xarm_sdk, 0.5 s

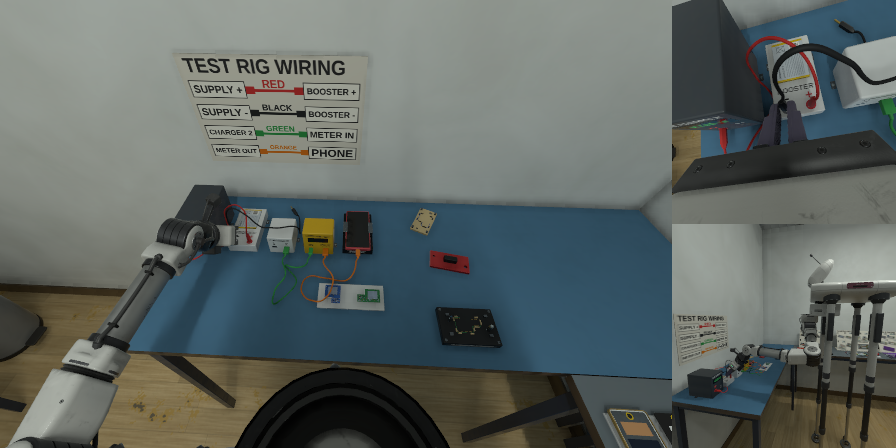R 733 323 79, 67 0 -74, 1 -100 1, 10. Base. Camera 249 4 666, 67 3 -74, 5 -100 0
arm.set_servo_cartesian([733.5, 322.9, 78.6, 178.9, -41.9, 1.2])
arm.set_gripper_position(81)
base.move(0.0, 0.0, 0.0)

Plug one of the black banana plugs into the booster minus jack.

arm.set_servo_cartesian([738.7, 322.5, 68.2, 179.6, -41.8, 0.3])
arm.set_gripper_position(2)
